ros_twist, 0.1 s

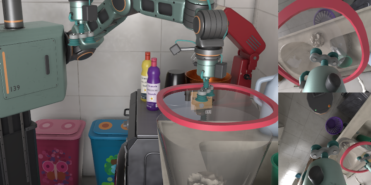R 458 -24 423, 0 0 -100, 0 100 0, 40. L 694 191 287, 0 1 -100, -22 97 1, 0. Camera 1210 -573 611, -67 67 -33, 71 71 1

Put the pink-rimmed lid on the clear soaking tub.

right_twist: {linear: {x: 0.000, y: 0.000, z: 0.000}, angular: {x: 0.00, y: 0.00, z: 0.00}}
right_gripper: {position: 0.040}
left_twist: {linear: {x: 0.040, y: -0.074, z: -0.066}, angular: {x: 0.00, y: 0.00, z: 0.00}}
left_gripper: {position: 0.000}
